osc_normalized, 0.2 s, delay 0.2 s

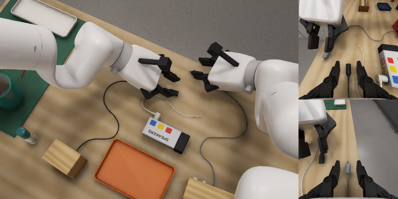R 631 -180 58, 14 78 -60, 98 -17 0, 40. L 552 -101 58, 3 -83 -56, -100 -4 0, 40. Camera 209 -168 896, 32 12 -94, 34 -94 0

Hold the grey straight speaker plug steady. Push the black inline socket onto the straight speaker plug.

[0.005, 0.011, -0.075, 0.000, -0.001, -0.014, 0.40, 0.002, -0.018, -0.076, 0.000, 0.000, 0.000, 0.40]
